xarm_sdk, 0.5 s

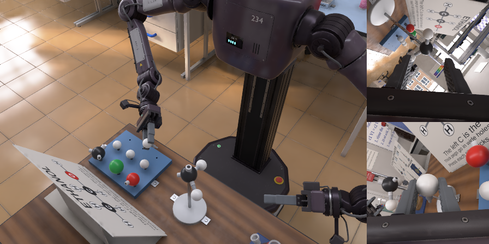R 484 -116 868, 72 68 -12, 25 -42 -87, 29. L 475 306 952, 41 -87 -28, 58 1 82, 47. Base. Camera 911 407 1653, -52 -45 -72, -63 77 -3
right.set_servo_cartesian([483.7, -116.2, 868.0, -98.1, -28.3, -43.0])
right.set_gripper_position(226)
left.set_servo_cartesian([475.3, 306.2, 952.1, 108.8, 30.6, 35.1])
left.set_gripper_position(367)
base.move(0.0, 0.0, 0.0)

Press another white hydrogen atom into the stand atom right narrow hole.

right.set_servo_cartesian([512.2, -12.1, 893.2, -88.6, 5.9, -44.7])
right.set_gripper_position(0)
left.set_servo_cartesian([475.4, 306.7, 951.8, 108.8, 30.5, 35.1])
